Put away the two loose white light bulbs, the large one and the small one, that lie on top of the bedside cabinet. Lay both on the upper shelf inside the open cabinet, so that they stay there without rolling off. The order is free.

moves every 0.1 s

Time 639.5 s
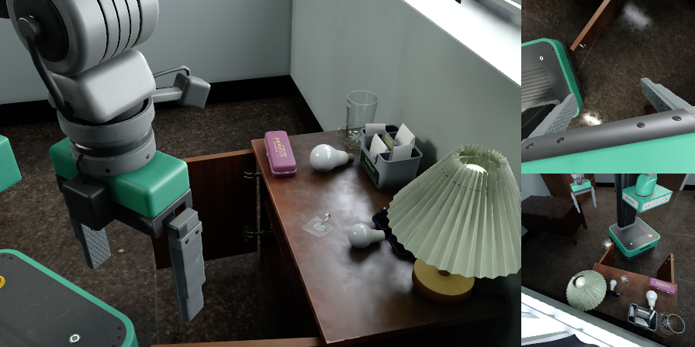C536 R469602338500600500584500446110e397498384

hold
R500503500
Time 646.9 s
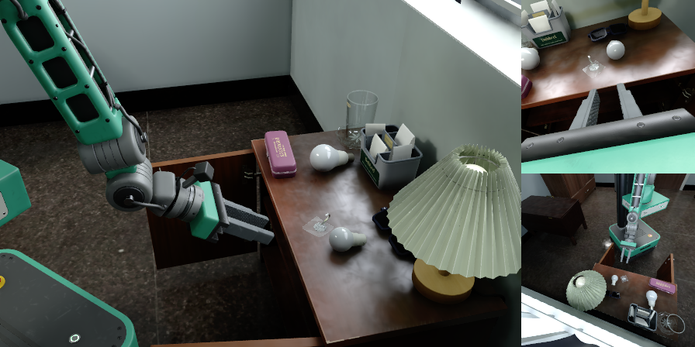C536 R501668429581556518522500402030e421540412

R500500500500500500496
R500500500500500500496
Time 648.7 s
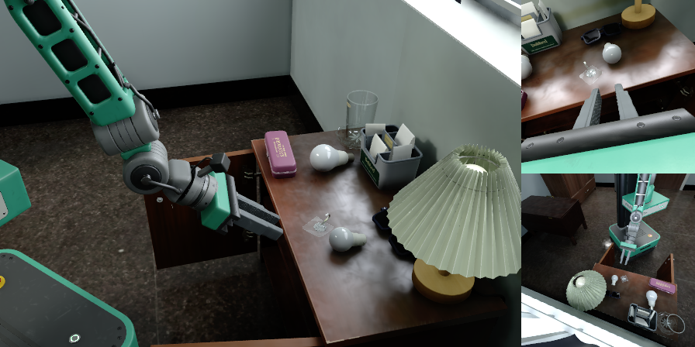C536 R506666430578562510512502401030e420538416

R525491502500514509540
R526491502500515511539
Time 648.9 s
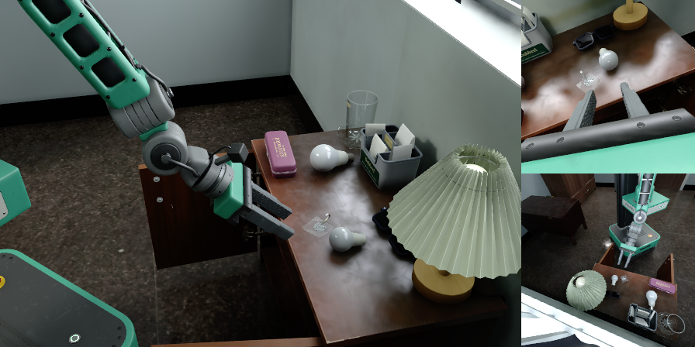C536 R512665430574567503501502400047e419537419

R526490502500516511500
R525490502500516511500
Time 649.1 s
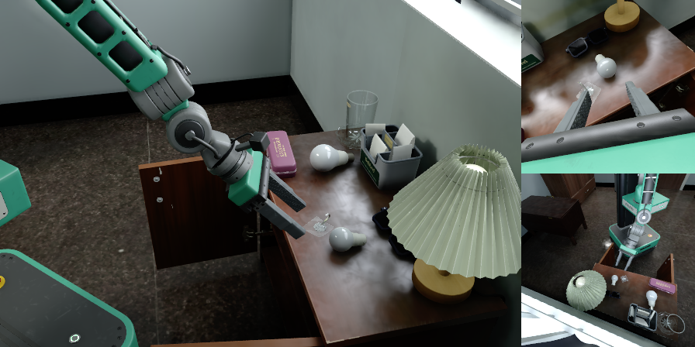C536 R517662430568573494490502401065e420536422

R523492502500514510500
R521493502500512509500
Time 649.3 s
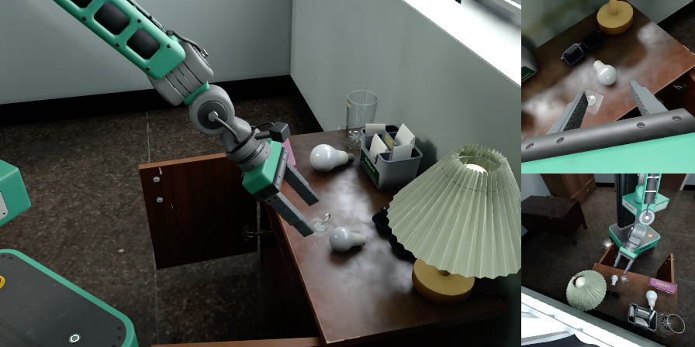C536 R522661431562577488480501402074e421537424

R515494501500509507500
R510495501500507505500
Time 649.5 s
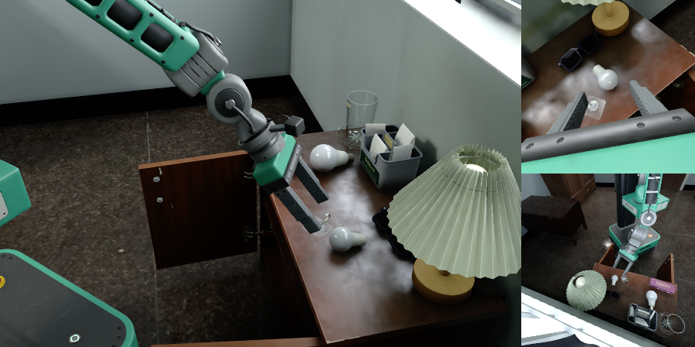C536 R525660431558580485475501403074e423539425

R505497500
hold
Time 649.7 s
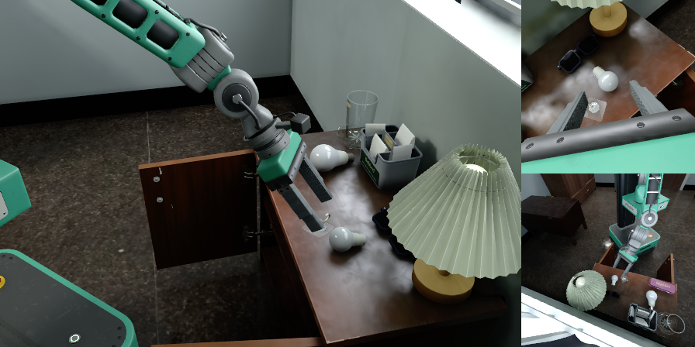C536 R526659431556581483472500404074e424540426

hold
hold
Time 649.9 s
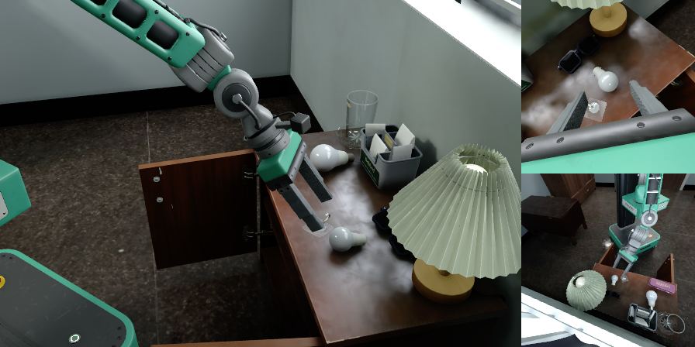C536 R526659431556581483472500404074e424540426

R505507499
R511515498
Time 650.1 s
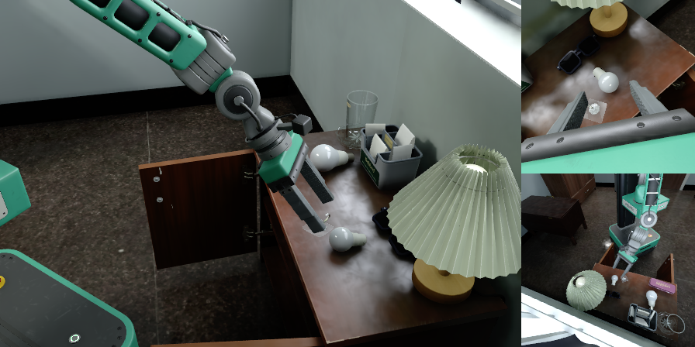C536 R527661431556581483472500404074e424541426

R515523496
R518525495
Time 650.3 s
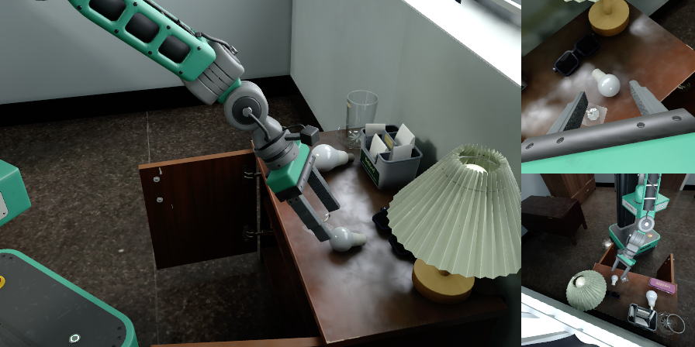C536 R531666430556581483472500404074e427545426

R518526495
R516523496500499499478
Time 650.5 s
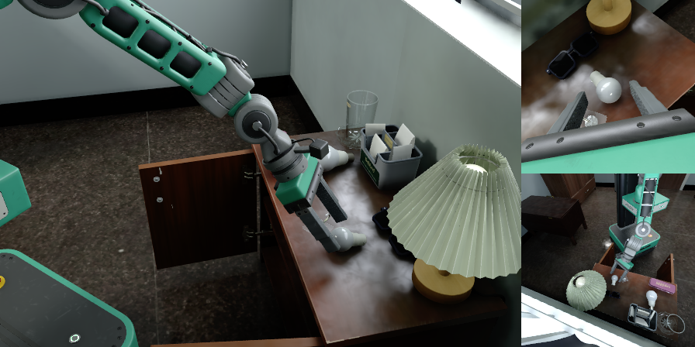C536 R534671429556581483472500404074e431551426

R512517496
R508511497
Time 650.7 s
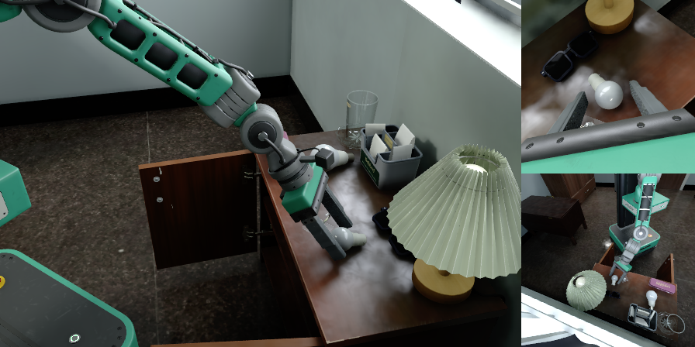C536 R537675428557581484472500404074e433555425

R504505499
hold
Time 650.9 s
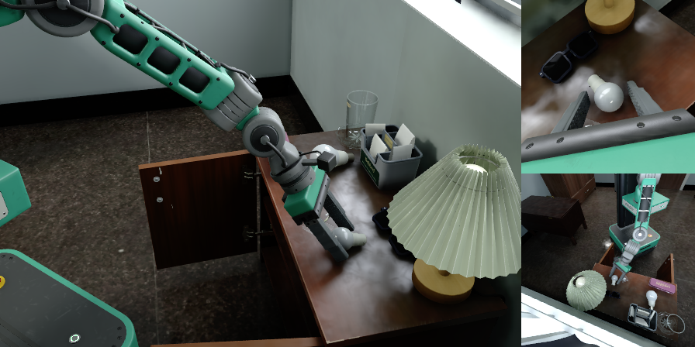C536 R537675428557581484472500404066e433557425

hold
R500500500500500500484
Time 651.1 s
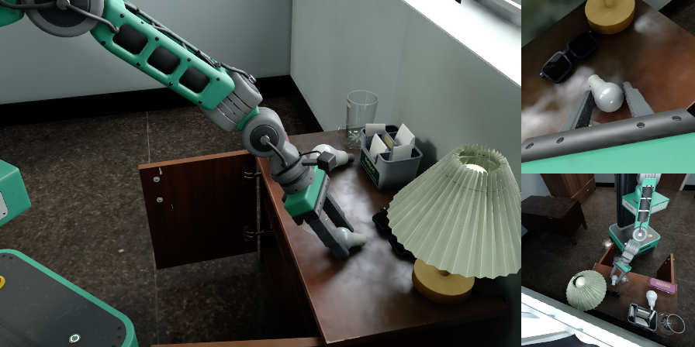C536 R537675428557581484472500404048e433557425

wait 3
R500500500500500500496
hold
hold
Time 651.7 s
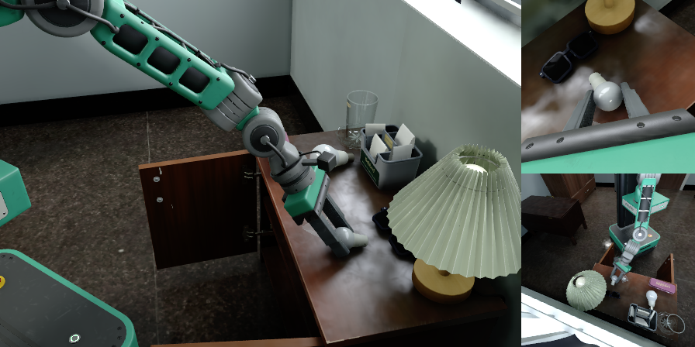C536 R537675428557581484472500404044e433557425

R493492499
R484484498500499500500
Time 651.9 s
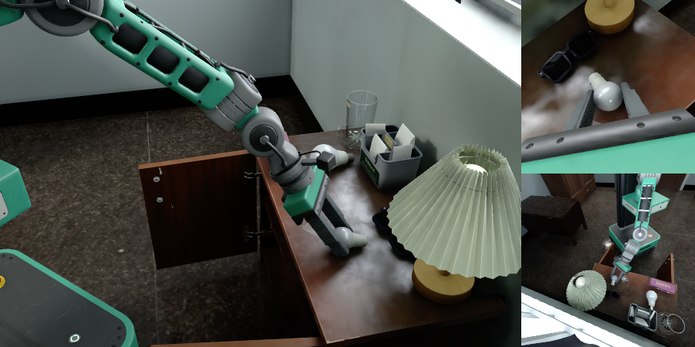C536 R536675428557581484472500404044e433555425

R473480498500497498500
R463483498500494496500
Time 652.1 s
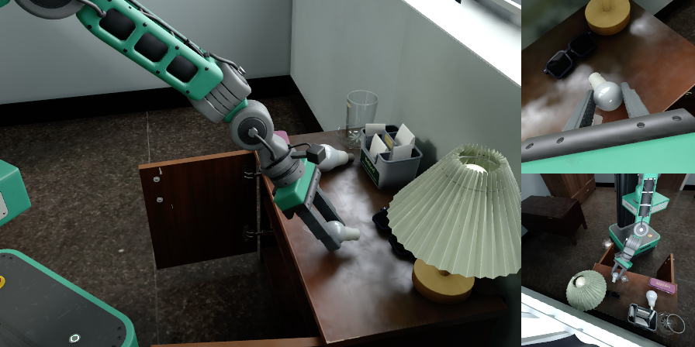C536 R531670427558580485474500403044e429549424

R454489499500490493500
R450496500500488492500
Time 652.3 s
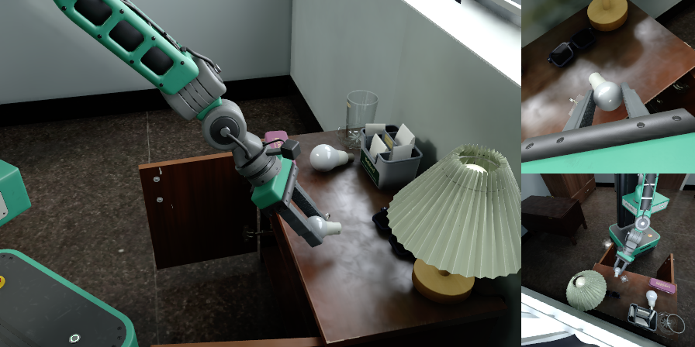C536 R525668427561578488479501402044e424542423

R447503501500487491500
R449509502500486490500
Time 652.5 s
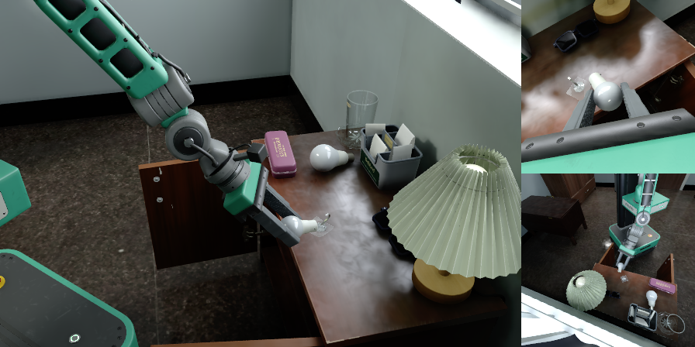C536 R511668427568573495490502401044e420538422

R455522505499486490500
R466535508500487490500
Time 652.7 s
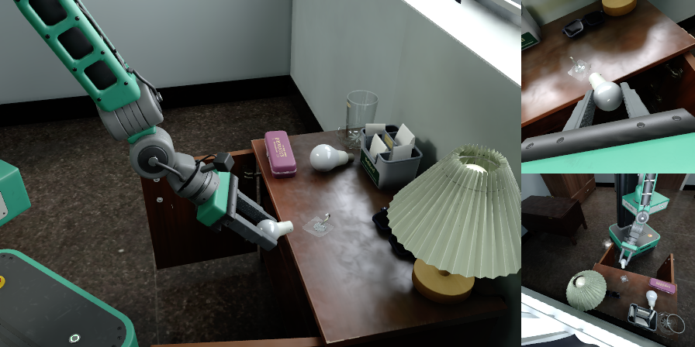C536 R501671428574568502501502400044e418539421

R479546510500488491500
R490551510500490493500
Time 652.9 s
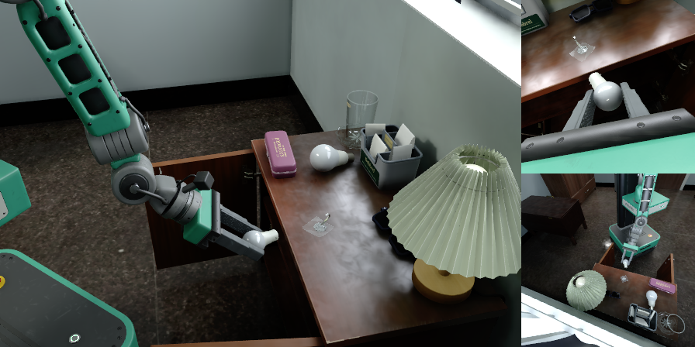C536 R497678430577564507507502400044e422548422

R498550510500492494500
R500545510500493495500
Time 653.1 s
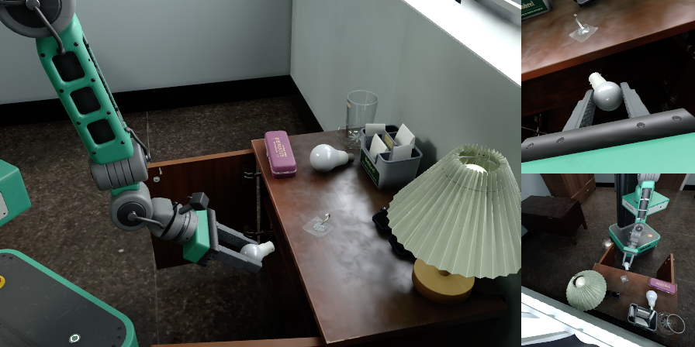C536 R496691432579559513515501401044e426559423

R501538508500495497500
R501528506500496498500
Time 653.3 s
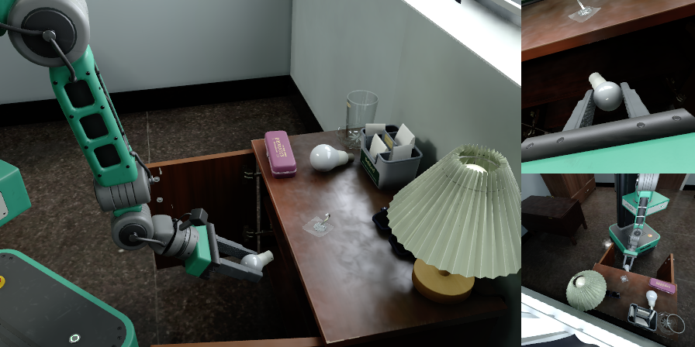C536 R496699434580557516519500402044e428568422

R501515503
hold
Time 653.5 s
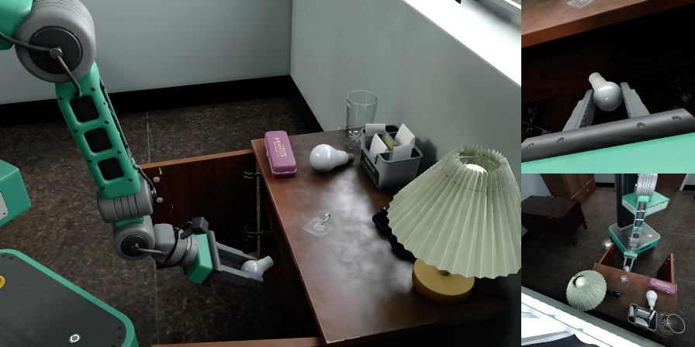C536 R496703435581556517521500402044e429572422

hold
R500501500
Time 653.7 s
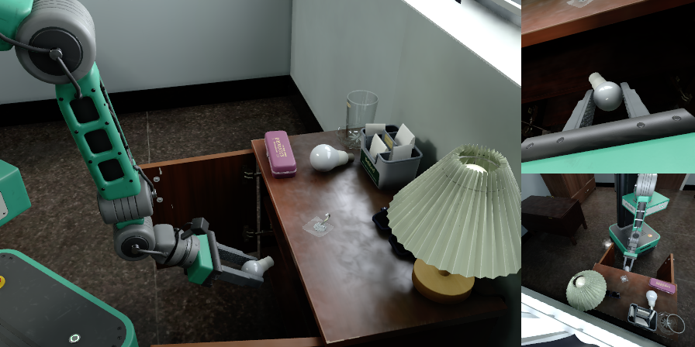C536 R496703435581556517521500402044e429572422

hold
R505502501500500499500
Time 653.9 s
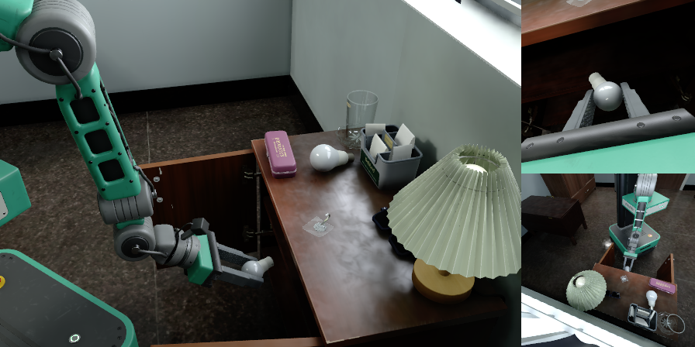C536 R496703435581557517521500402044e429572422

R515504504
R526508506501500498500
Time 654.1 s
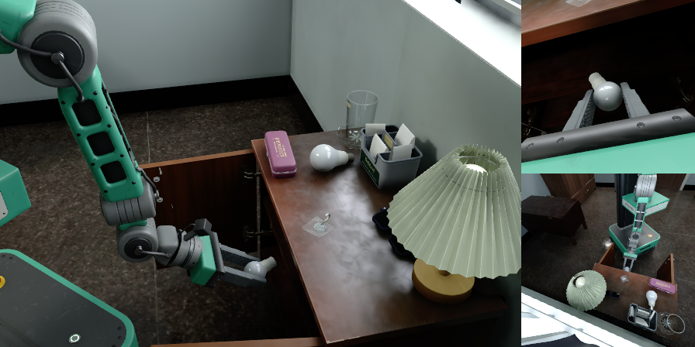C536 R499704436581556517521500402044e430574422

R535510508501500497500
R541513509501500497500
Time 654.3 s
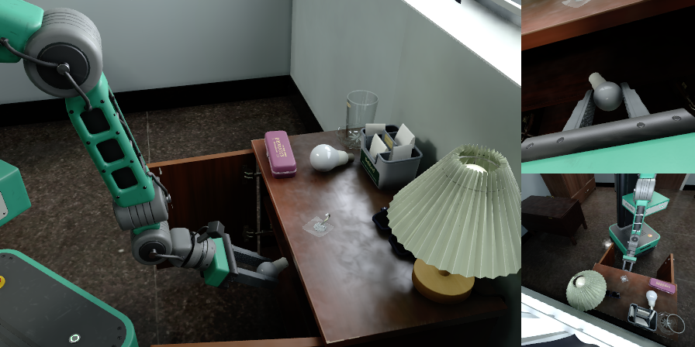C536 R506706437582554518521500402044e431578421

R546513510501500497500
R547514510500500497500
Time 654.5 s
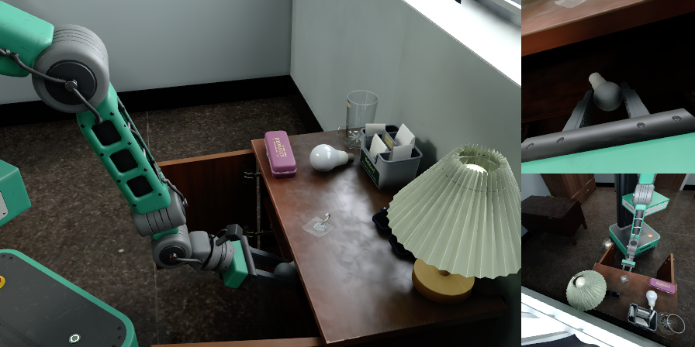C536 R515709439584552518521500402044e432585421

R545514510500500498500
R540513509
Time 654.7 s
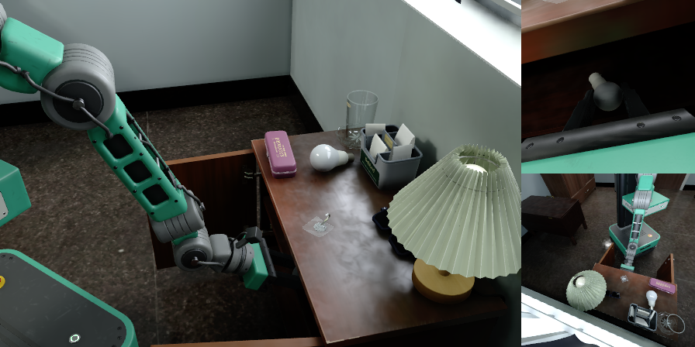C536 R525712441585550518521500402044e433592421

R536511508
R528508506500500500500
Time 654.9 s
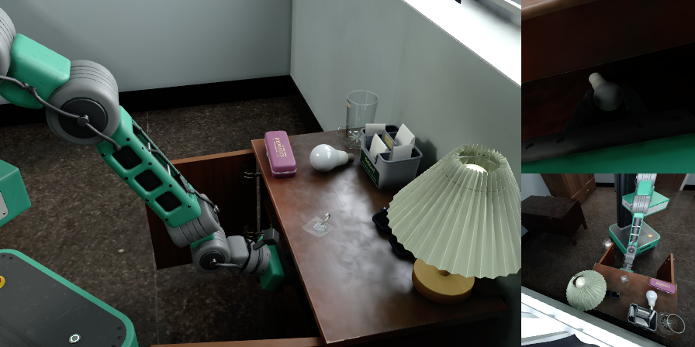C536 R533714443585550518521500402044e433598421

R519505504
R511503502500500500523
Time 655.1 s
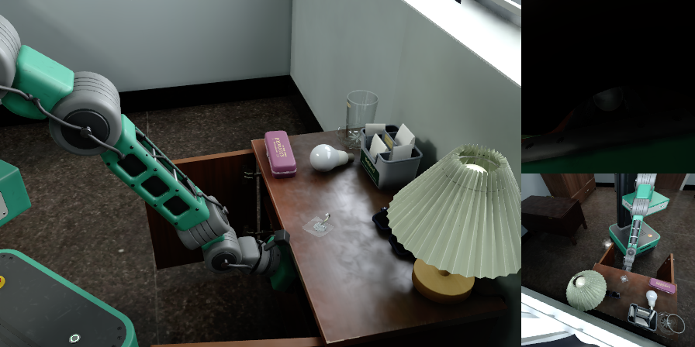C536 R537716444585550518521500402044e433601421

hold
hold
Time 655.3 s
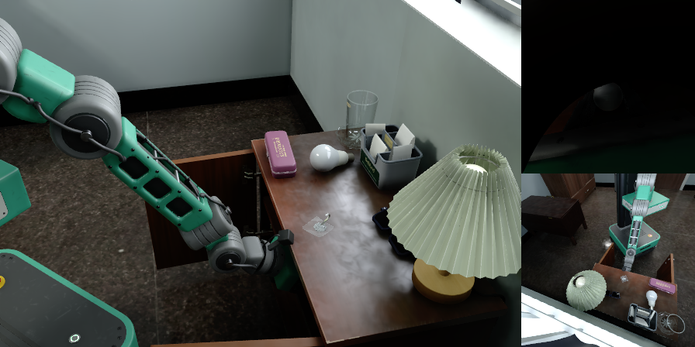C536 R538716444585550518521500402044e433602421

hold
R500501500
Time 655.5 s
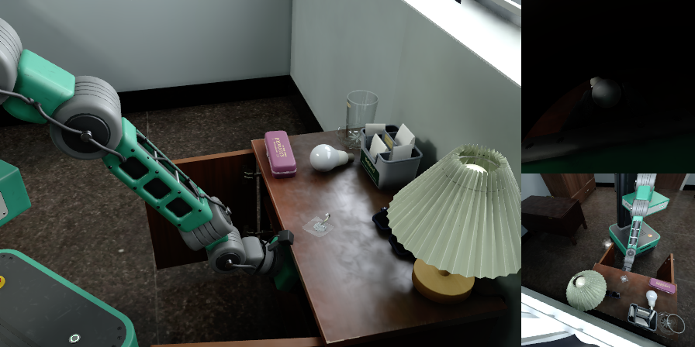C536 R538716444585550518521500402055e433603421

hold
hold
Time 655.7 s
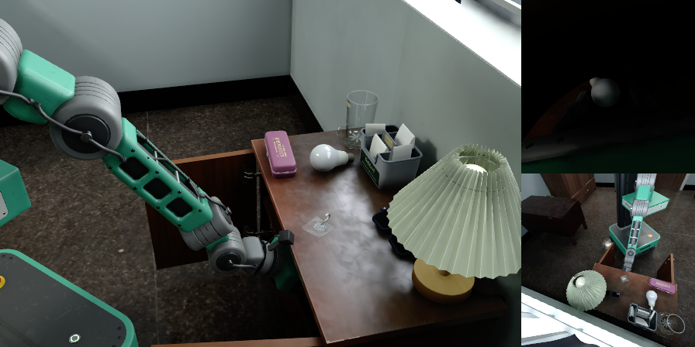C536 R538716444585550518521500402067e433603421

hold
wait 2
R490497498
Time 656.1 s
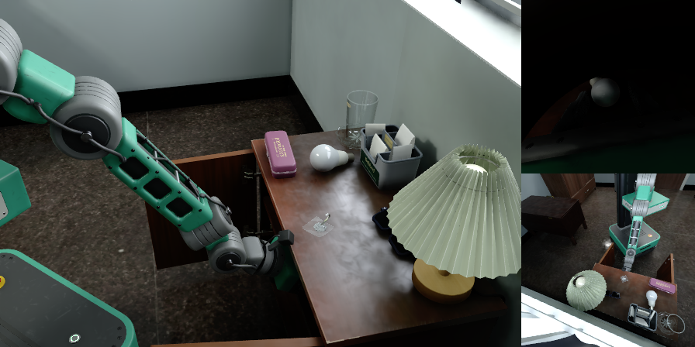C536 R538716444585550518521500402067e433603421

R479493495
R468489493
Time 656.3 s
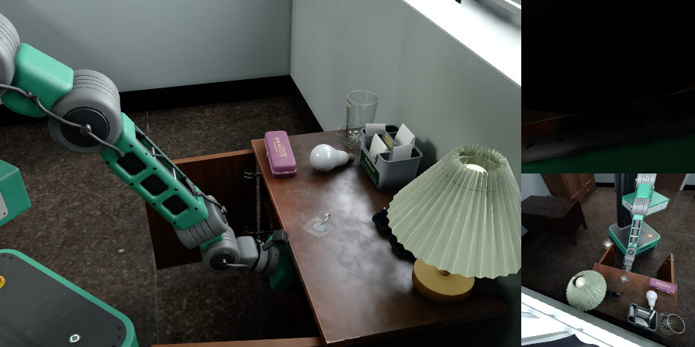C536 R534715443585550518521500402067e433599421

R461488492500500500523
R455485490
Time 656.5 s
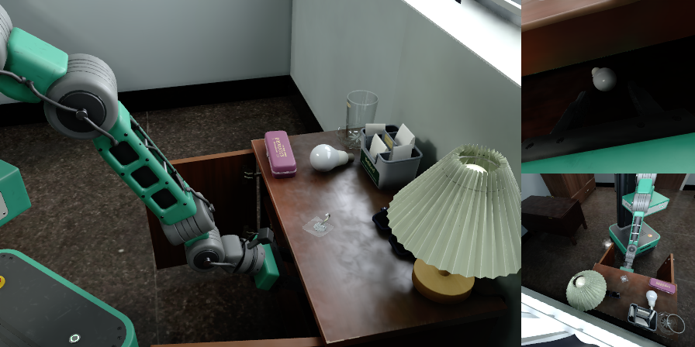C536 R526712442585550518521500402067e433592421

R453483489
R452480491
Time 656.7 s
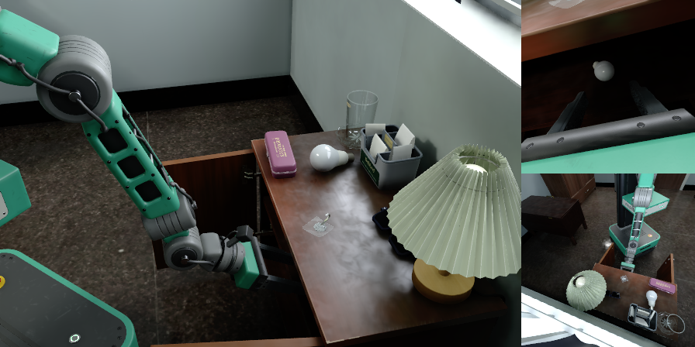C536 R516708439584550518521500402078e432585421

R453477494500499500500
R459469503500498500500
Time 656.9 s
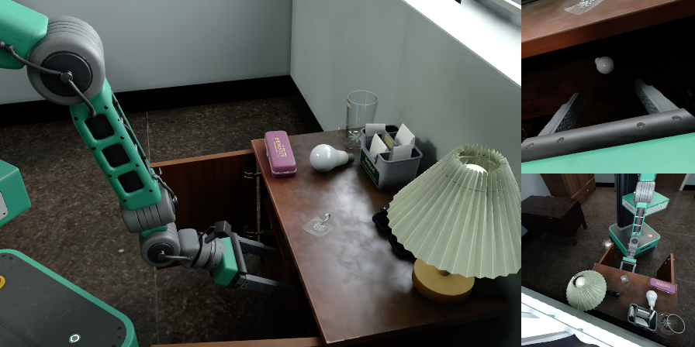C536 R506704438584551519522500402090e430578422

R468462514500498501500
R480457524500498501500
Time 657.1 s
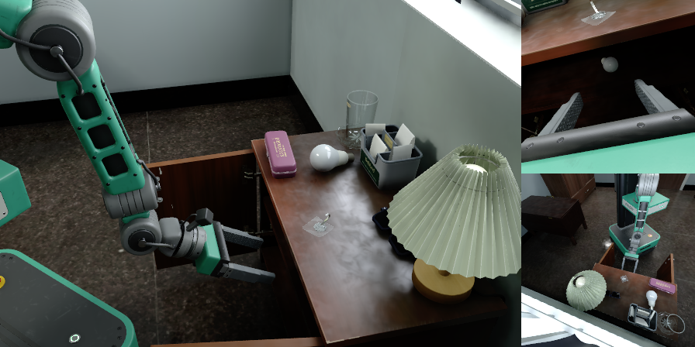C536 R499696440584551520523500403090e427570425

R489456531499497502500
R495455534499497502500
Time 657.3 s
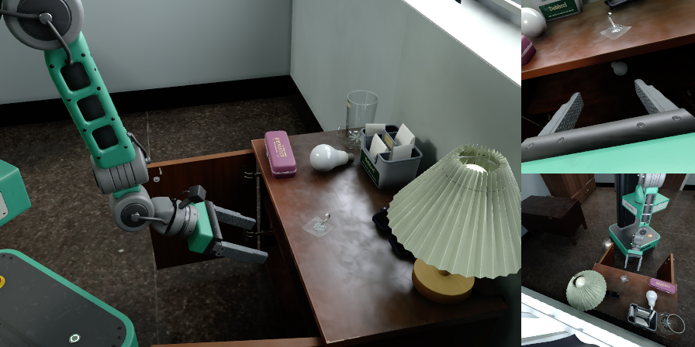C536 R496689445583552521524500403090e423560429

R497455535500497502500
R497456535500497502500
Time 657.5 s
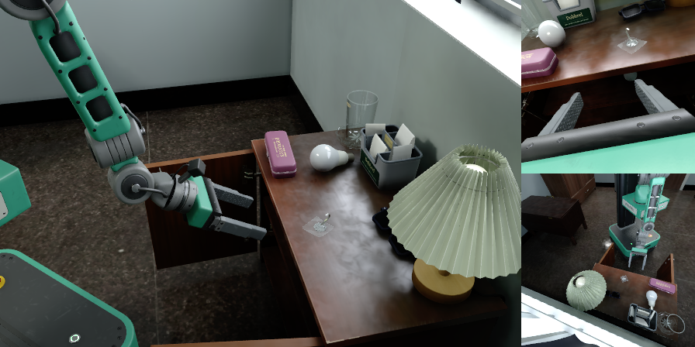C536 R495680452582553522527500404090e418552432

R500457536499497502500
R508461539499497502500
